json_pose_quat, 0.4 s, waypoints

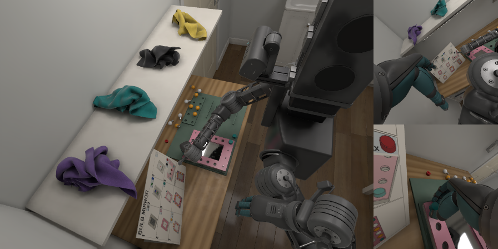R 485 69 56, 1 0 -100, 73 -69 1, 25, tips 15 26 124, 23 66 125, 6 67 126, -10 43 55. L 71 375 574, 0 0 -100, -100 0 0, 96, tips 15 12 123, 21 -106 124, 4 -106 125, -13 -107 122. Base. Camera 159 537 1250, 28 -47 -84, -93 -36 -11
{"right": {"position": [0.485, 0.069, 0.056], "rotation": [0.003, 0.918, 0.396, 0.002], "gripper": 0.025, "thumb": [0.015, 0.026, 0.124], "index": [0.023, 0.066, 0.125], "middle": [0.006, 0.067, 0.126], "ring": [-0.010, 0.043, 0.055]}, "left": {"position": [0.071, 0.375, 0.574], "rotation": [0.000, 0.707, -0.707, 0.000], "gripper": 0.096, "thumb": [0.015, 0.012, 0.123], "index": [0.021, -0.106, 0.124], "middle": [0.004, -0.106, 0.125], "ring": [-0.013, -0.107, 0.122]}, "base": [0.000, 0.000, 0.000]}

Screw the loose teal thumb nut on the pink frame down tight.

{"right": {"position": [0.484, 0.067, 0.056], "rotation": [0.002, 0.653, 0.757, -0.003], "middle": [0.006, 0.068, 0.125], "ring": [-0.010, 0.041, 0.063]}, "left": {"position": [0.072, 0.374, 0.574]}, "base": [0.000, -0.001, 0.000]}
